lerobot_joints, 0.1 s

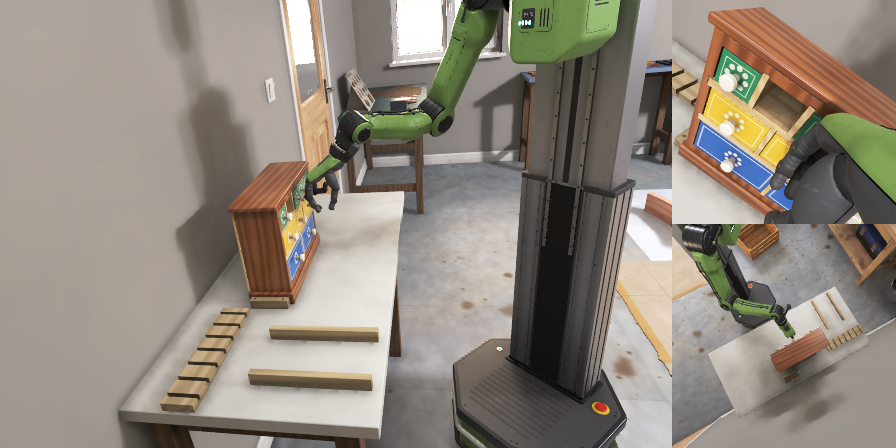R joints 5 22 97 -74 45, 504 -338 203, 2 6 -100, 76 -65 -3, 19, tips 15 30 124, 24 63 126, 6 63 125, -10 40 66. Torso joints 915. Base. Camera 1078 612 663, -49 -77 -42, -81 58 -11
{"j1.pos": 5.1, "j2.pos": 21.9, "j3.pos": 97.5, "j4.pos": -74.0, "j5.pos": 45.1, "grip.pos": 20, "thumb_x.pos": 15.3, "thumb_y.pos": 29.5, "thumb_z.pos": 124.2, "index_x.pos": 23.9, "index_y.pos": 63.5, "index_z.pos": 125.6, "middle_x.pos": 6.0, "middle_y.pos": 63.4, "middle_z.pos": 125.4, "ring_x.pos": -10.0, "ring_y.pos": 40.1, "ring_z.pos": 66.0, "t1.pos": 915.4, "forward.pos": 0.0, "left.pos": 0.0, "turn_left.pos": 0.0}

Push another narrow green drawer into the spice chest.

{"j1.pos": 5.3, "j2.pos": 22.0, "j3.pos": 97.1, "j4.pos": -73.8, "j5.pos": 45.1, "grip.pos": 19, "thumb_x.pos": 15.3, "thumb_y.pos": 28.8, "thumb_z.pos": 124.2, "index_x.pos": 23.9, "index_y.pos": 62.8, "index_z.pos": 125.7, "middle_x.pos": 5.1, "middle_y.pos": 63.7, "middle_z.pos": 125.3, "ring_x.pos": -9.9, "ring_y.pos": 40.1, "ring_z.pos": 65.6, "t1.pos": 915.4, "forward.pos": 0.0, "left.pos": 0.0, "turn_left.pos": 0.0}
